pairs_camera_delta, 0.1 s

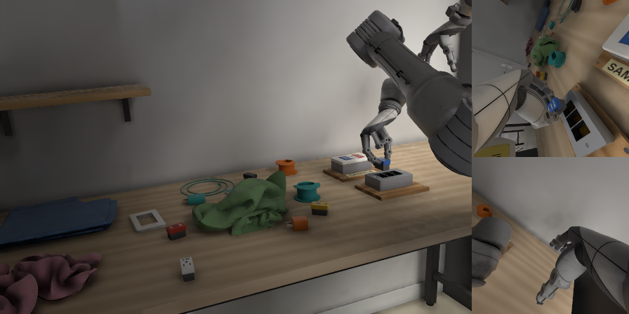R 635 -282 1217, 7 96 25, -36 -21 91, 104, tips 9 -10 133, 25 112 135, 7 113 135, -11 113 131. L 433 7 1142, 20 97 -17, 95 -14 28, 20, tips 15 -32 134, 25 -68 135, 7 -68 135, -11 -46 60. Base. Camera 427, -7 -96 -25

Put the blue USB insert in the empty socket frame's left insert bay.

L: position x=-1 y=+0 z=+2 grip=-15 thumb thumb_x=-1 thumb_y=-18 thumb_z=-5 index index_x=-2 index_y=+9 index_z=-3 middle middle_x=-1 middle_y=+9 middle_z=-3 ring ring_x=+0 ring_y=+0 ring_z=+0 | base forward=+0 left=+0 turn_left=+0.0
